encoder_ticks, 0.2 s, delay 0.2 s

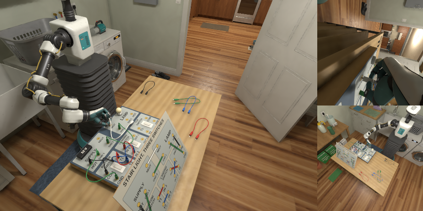R joints 10 56 92 109 -65 -134, 511 -375 63, 82 20 -54, -27 96 -6, 1, tips 18 35 106, 18 57 108, 7 45 63, -10 43 56, -22 42 51. Torso joints 367. Base. Camera 1027 -895 830, -29 68 -67, 91 41 3
2165,2684,3099,3284,1313,525,1,18,35,106,18,57,108,7,45,63,-10,43,56,-22,42,51,367,0,0,2048

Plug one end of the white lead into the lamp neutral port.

2167,2665,3074,3273,1302,504,0,21,55,94,22,37,95,7,45,63,-10,43,55,-22,42,51,367,0,0,2048
